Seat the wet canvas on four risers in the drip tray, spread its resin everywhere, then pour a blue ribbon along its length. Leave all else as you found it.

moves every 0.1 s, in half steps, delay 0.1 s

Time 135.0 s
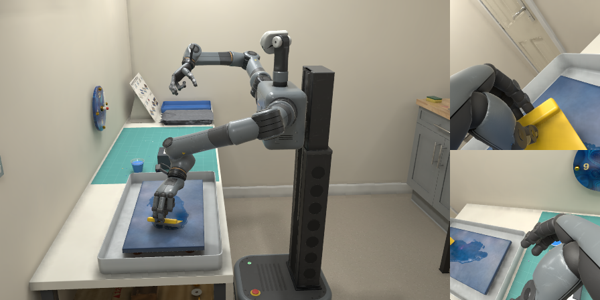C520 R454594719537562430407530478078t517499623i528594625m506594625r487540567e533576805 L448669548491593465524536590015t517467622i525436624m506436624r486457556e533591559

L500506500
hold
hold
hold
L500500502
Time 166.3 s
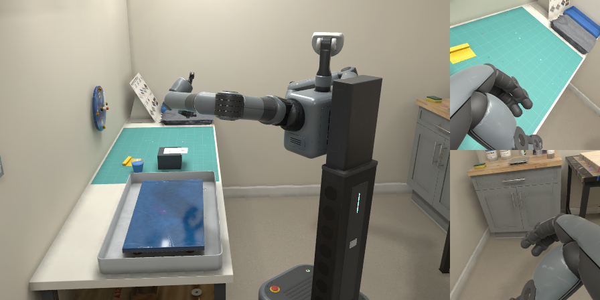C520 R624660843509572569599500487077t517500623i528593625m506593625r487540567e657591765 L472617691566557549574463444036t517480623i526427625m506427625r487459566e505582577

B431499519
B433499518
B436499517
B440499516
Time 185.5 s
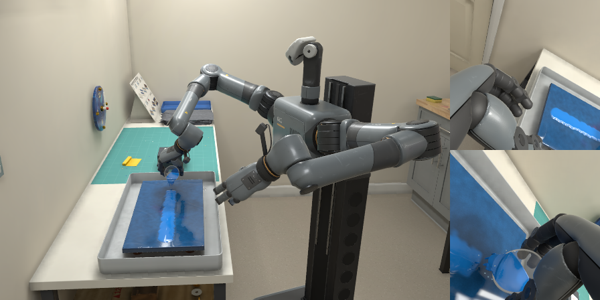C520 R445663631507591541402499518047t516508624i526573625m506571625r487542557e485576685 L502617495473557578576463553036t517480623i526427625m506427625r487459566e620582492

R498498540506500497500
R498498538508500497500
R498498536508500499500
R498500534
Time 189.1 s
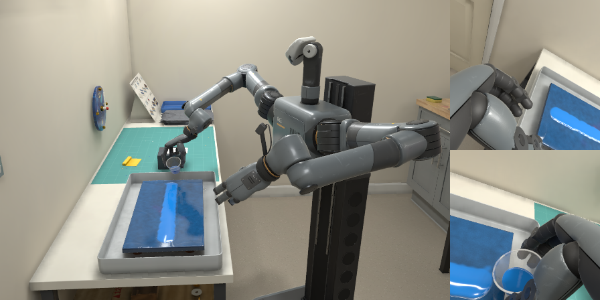C520 R444661651491596472402497521047t516508624i526573625m506571625r487542557e527581721 L502617495473557578576463553036t517480623i526427625m506427625r487459566e620582492

R481480524491528509500
R475486529495532509500
R469492534497534508500
R468498536497534508500
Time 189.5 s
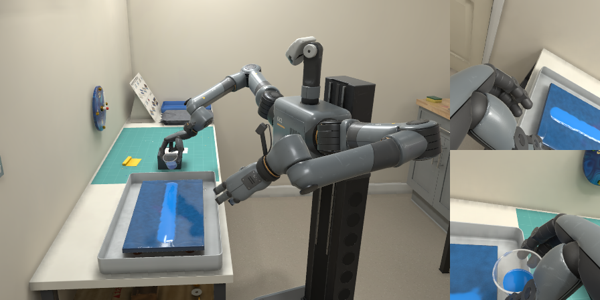C520 R441657655480592467407493537047t516508624i526573625m506571625r487542557e529582722 L502617495473557578576463553036t517480623i526427625m506427625r487459566e620582492

R468500538497534508500
R470500538497534508500
R470500536497534508500
R468502536497534508500
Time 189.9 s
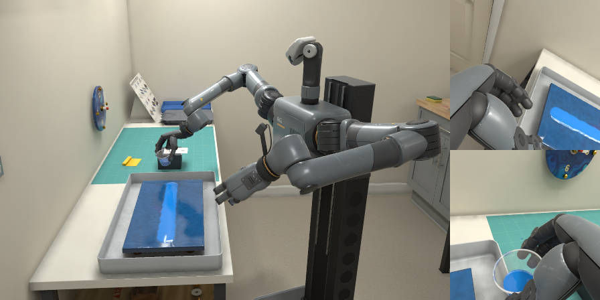C520 R433657663467590471421490560047t516508624i526573625m506571625r487542557e525581721 L502617495473557578576463553036t517480623i526427625m506427625r487459566e620582492

R468502536497534510500
R468500536497534508500
R468500536497532508500
R467500534497532508500
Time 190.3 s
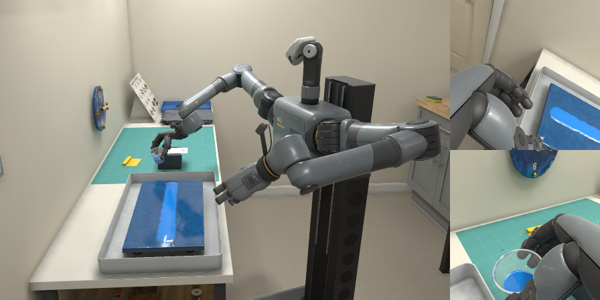C520 R425657672453586480442487580047t516508624i526573625m506571625r487542557e518581718 L502617495473557578576463553036t517480623i526427625m506427625r487459566e620582492

R467500534497534508500e459490476
R468500536497534508500e459492474
R467498534497534510500
R470504536497534508500
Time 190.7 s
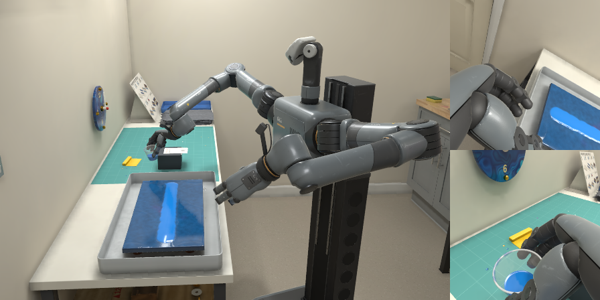C520 R417656680444582490464487593047t516508624i526573625m506571625r487542557e510579714 L502617495473557578576463554036t517480623i526427625m506427625r487459566e620582492

R468500536497534508500
R467500534497534508500
R467500534497534508500
R467502532497534508500
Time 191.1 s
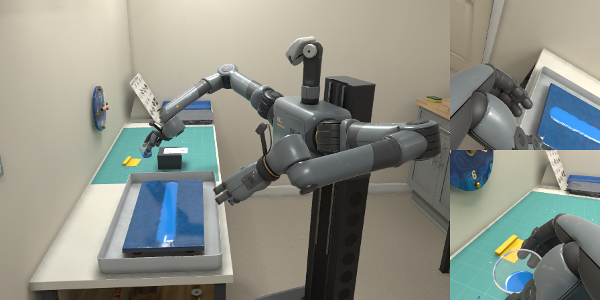C520 R410657688438578503490488599047t516508624i526573625m506571625r487542557e502580708 L502617495473557578576463554036t517480623i526427625m506427625r487459566e620582492

R469510530497534508500
R473520527497532508500
R478532523497532508500
R482540518497534508500
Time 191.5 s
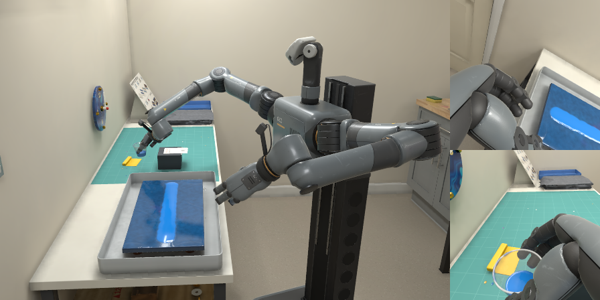C520 R403659695436575517516491598047t516508624i526573625m506571625r487542557e494583701 L502617495473557578576463554036t517480623i526427625m506427625r487459566e620582492

R482544516497532508500
R483546514497528508500
R489550511497522506500
R495550507498514502500
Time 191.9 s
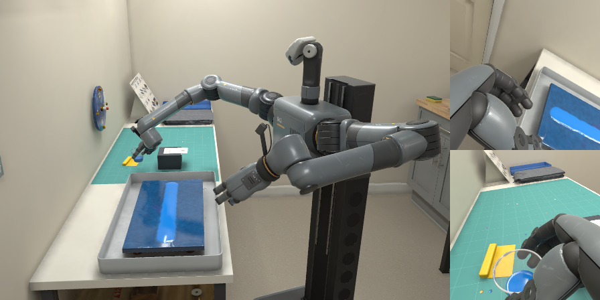C520 R399669699437572530539496592047t516508624i526573625m506571625r487542557e485591692 L502617495473557578576463554036t517480623i526427625m506427625r487459566e620582492

R498544502
R500536500
R500526500
R502516500
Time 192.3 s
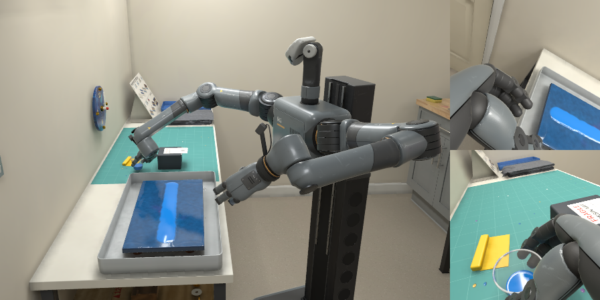C520 R398679700439571534545497589047t516508624i526573625m506571625r487542557e482597688 L502617495473557578576463554036t517480623i526427625m506427625r487459566e620582492

R500508498
R500504500
hold
hold
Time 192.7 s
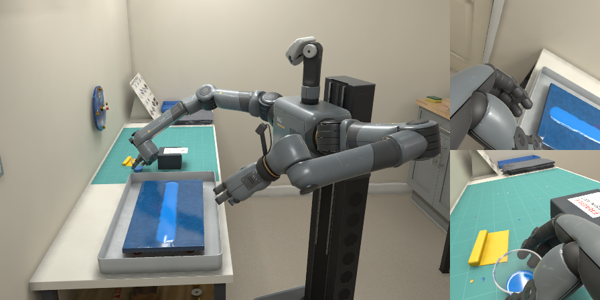C520 R398681700439571534545497589047t516508624i526573625m506571625r487542557e481599687 L502617495473557578576463553036t517480623i526427625m506427625r487459566e620582492

hold
Rt501505500i500497499m500498499
Rt501500500i500499500m500499500
Rt500499500i500501500m500501500
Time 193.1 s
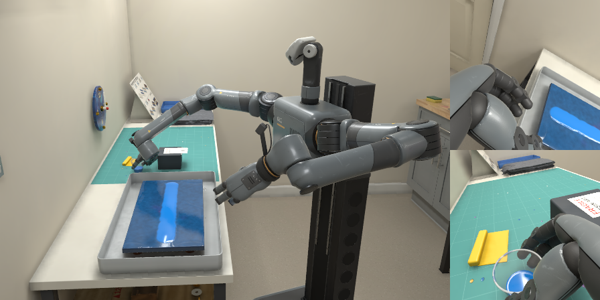C520 R398681700439571534545497589047t516508624i526573625m506571625r487542557e481599687 L502617495473557578576463553036t517480623i526427625m506427625r487459566e620582492

Rt500499500i500502500m500502500
Rt500498500i500503500m500503500
Rt500498500i500503500m500503500
Rt500493500i501512500m500512500r500499503
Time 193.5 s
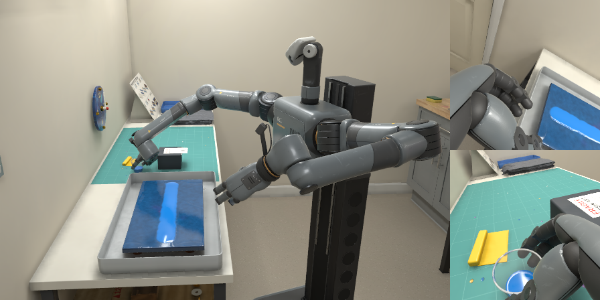C520 R398681700439571534545497589052t516506624i526575625m506573625r487542557e481599687 L502617495473557578576463553036t517480623i526427625m506427625r487459566e620582492

Rt500489500i502517500m500519500r500499505
Ri501515500m500518500r500499505
Rt500496500m500511499r500499505
Rt501501500r500499504
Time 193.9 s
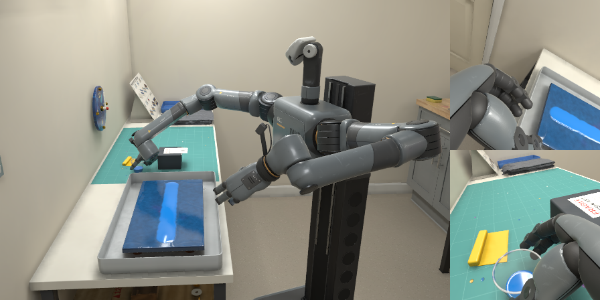C520 R398681700439571534545497589079t516495624i528591625m506590626r487541562e481599687 L502617495473557578576463553036t517480623i526427625m506427625r487459566e620582492

Rt501504500r500499503
Rt500504500r500500502
Rt500503500
hold
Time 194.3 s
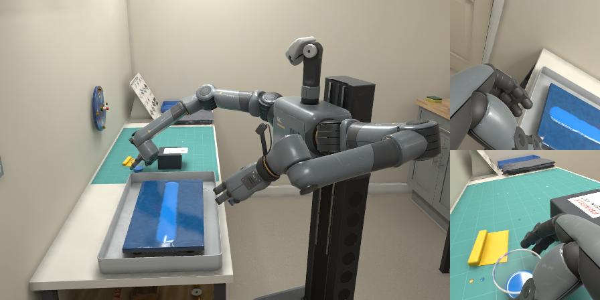C520 R398681700439571534545497589080t517497624i528594625m506594625r487540566e481599687 L502617495473557578576463553036t517480623i526427625m506427625r487459566e620582492

hold
hold
hold
hold
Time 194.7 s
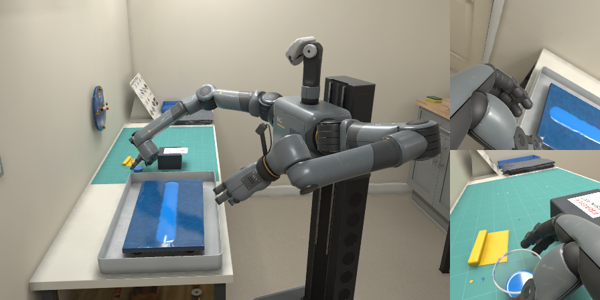C520 R398681700439571534545497589078t517500624i528594625m506594625r487540566e481599687 L502617495473557578576463553036t517480623i526427625m506427625r487459566e620582492

hold
hold
hold
hold
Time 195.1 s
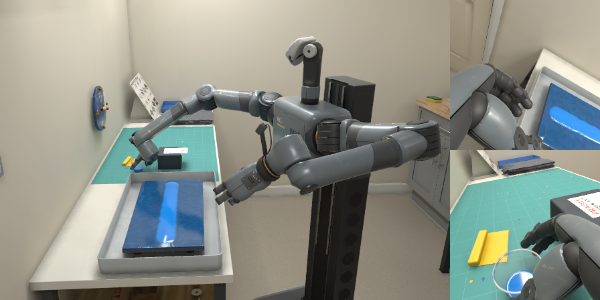C520 R398681700439571534545497589078t517500624i528594625m506594625r487540566e481599687 L502617495473557578576463553036t517480623i526427625m506427625r487459566e620582492

hold
R502498500
R506494497
R513482493
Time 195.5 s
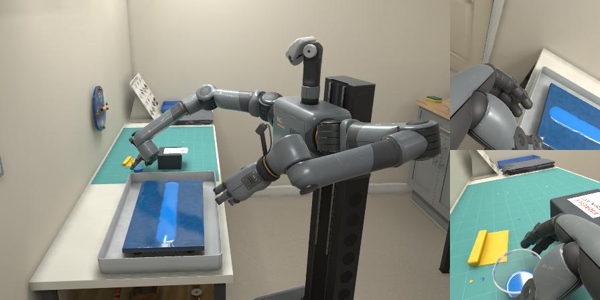C520 R398681700439571534545497589078t517500624i528594625m506594625r487540566e481599687 L502617495473557578576463553036t517480623i526427625m506427625r487459566e620582492

R523466485
R532452482
R538444480
R540436478
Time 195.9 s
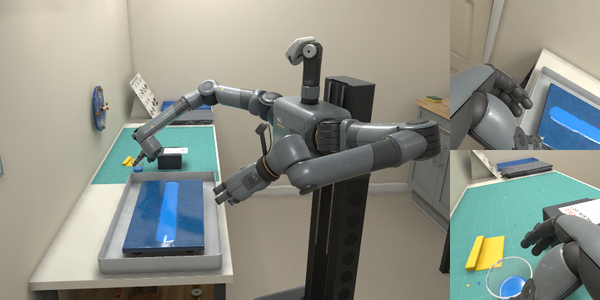C520 R403674698438571534545497589078t517500624i528594625m506594625r487540566e484593691 L502617495473557578576463553036t517480623i526427625m506427625r487459566e620582492

R538430478
R538426478e529456523
R536424480
R530434483500502500500
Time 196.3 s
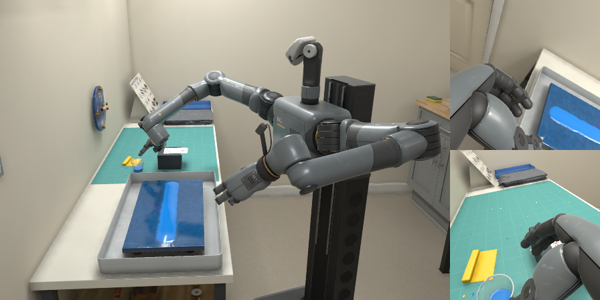C520 R411659693438571533545497589078t517500624i528594625m506594625r487540566e490584697 L502617495473557578576463553036t517480623i526427625m506427625r487459566e620582492

R521454488
R511476495
R504492500
R500498500
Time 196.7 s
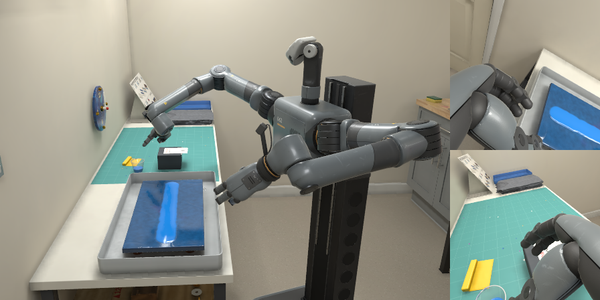C520 R417649690438571534545497589078t517500624i528594625m506594625r487540566e494580701 L502617495473557578576463553036t517480623i526427625m506427625r487459566e620582492

hold
hold
hold
hold
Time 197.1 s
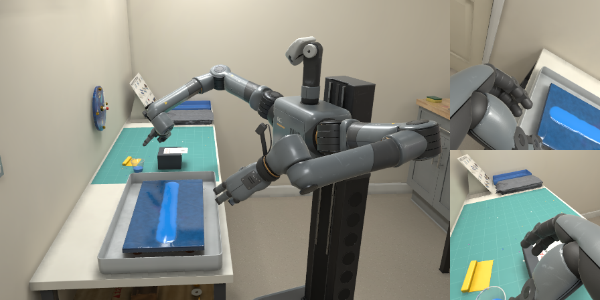C520 R417648690439571534545497589078t517500624i528594625m506594625r487540566e494580701 L502617495473557578576463553036t517480623i526427625m506427625r487459566e620582492

hold
hold
hold
hold
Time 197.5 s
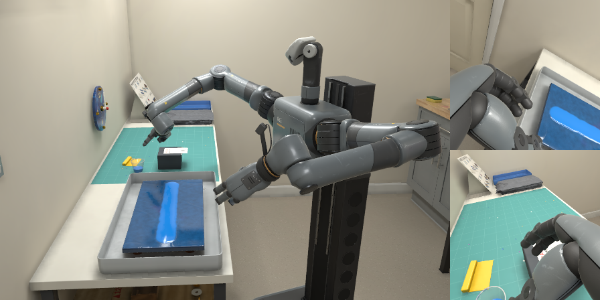C520 R417648690439571534545497589078t517500624i528594625m506594625r487540566e494580701 L502617495473557578576463553036t517480623i526427625m506427625r487459566e620582492

hold
hold
hold
hold
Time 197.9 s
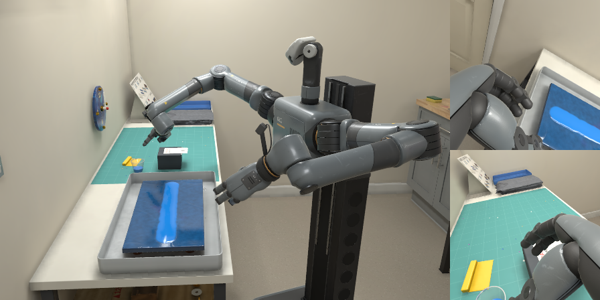C520 R417649690439571534545497589078t517500624i528594625m506594625r487540566e494580701 L502617495473557578576463553036t517480623i526427625m506427625r487459566e620582492

hold
hold
hold
hold
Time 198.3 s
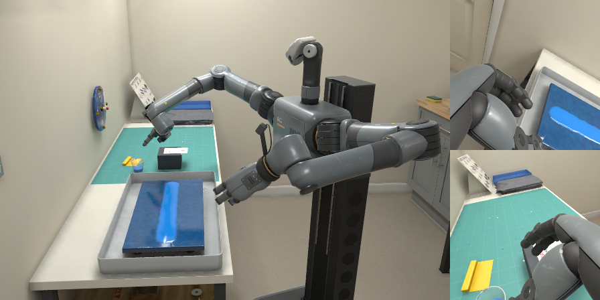C520 R417649690439571534545497589078t517500624i528594625m506594625r487540566e494580701 L502617495473557578576463553036t517480623i526427625m506427625r487459566e620582492

done
